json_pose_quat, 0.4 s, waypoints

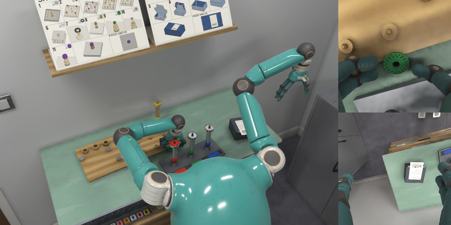R 341 -490 405, 0 0 -100, 0 100 0, 126, tips 0 -75 146, 12 74 147, -12 74 147. L 508 51 25, 21 9 -97, -14 -98 -12, 46, tips 0 33 131, 12 -30 130, -12 -31 130. Base. Camera -671 374 1376, 72 -19 -67, -26 -96 -1
{"right": {"position": [0.341, -0.490, 0.405], "rotation": [0.001, 0.000, 1.000, -0.001], "gripper": 0.126, "thumb": [0.000, -0.075, 0.146], "index": [0.012, 0.074, 0.147], "middle": [-0.012, 0.074, 0.147]}, "left": {"position": [0.508, 0.051, 0.025], "rotation": [0.051, -0.990, 0.078, -0.102], "gripper": 0.046, "thumb": [0.000, 0.033, 0.131], "index": [0.012, -0.030, 0.130], "middle": [-0.012, -0.031, 0.130]}, "base": [0.000, 0.000, 0.000]}

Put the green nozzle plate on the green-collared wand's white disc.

{"left": {"position": [0.508, 0.051, 0.004], "rotation": [0.050, -0.990, 0.081, -0.102], "gripper": 0.047, "thumb": [0.000, 0.033, 0.130], "index": [0.012, -0.032, 0.130], "middle": [-0.012, -0.032, 0.131]}}
